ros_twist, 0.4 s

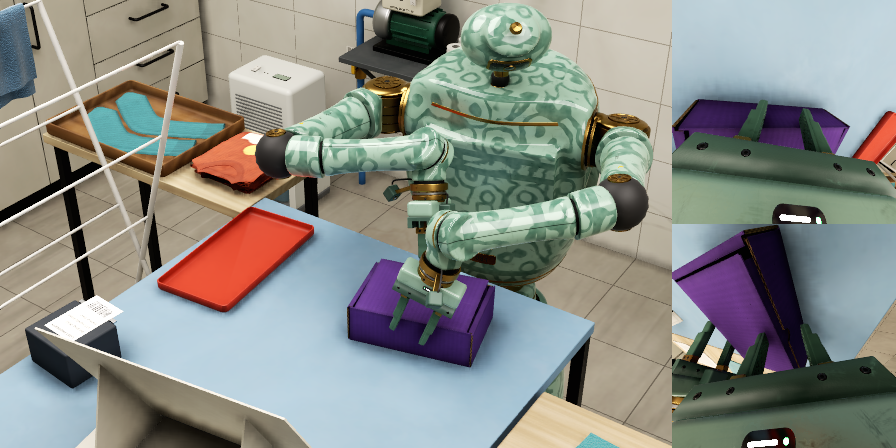R 428 -24 88, 42 19 -89, -91 6 -42, 46. L 595 -3 66, 11 -31 -94, 2 -95 32, 46. Base. Camera 1925 470 1186, -77 -35 -54, -40 92 -2

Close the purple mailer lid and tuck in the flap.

right_twist: {linear: {x: 0.000, y: -0.001, z: -0.010}, angular: {x: -0.01, y: -0.03, z: -0.01}}
right_gripper: {position: 0.046}
left_twist: {linear: {x: 0.000, y: 0.000, z: 0.000}, angular: {x: 0.00, y: 0.00, z: 0.00}}
left_gripper: {position: 0.046}
cmd_vel: {linear: {x: 0.000, y: 0.000}, angular: {z: 0.000}}
